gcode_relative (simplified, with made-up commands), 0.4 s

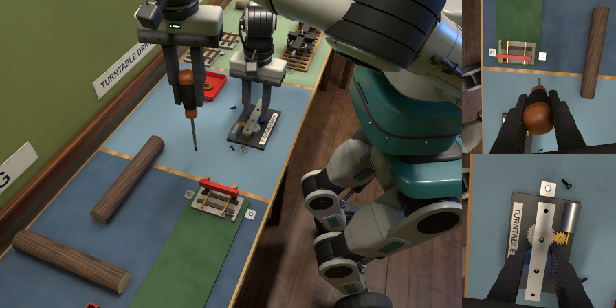R 376 -70 846, 0 0 -100, 92 -39 0, 36. L 520 120 1055, 0 0 -100, 98 -18 0, 29. Base. Camera 450 640 1455, -1 -68 -73, -100 3 -2

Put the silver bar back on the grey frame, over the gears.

T1 G91 G1 X0.8 Y-1.4 Z28.2 A0.1 B-0.3 C2.0 S36.2
T2 G91 G1 X0.0 Y0.0 Z0.0 A0.0 B0.0 C0.0 S0.1
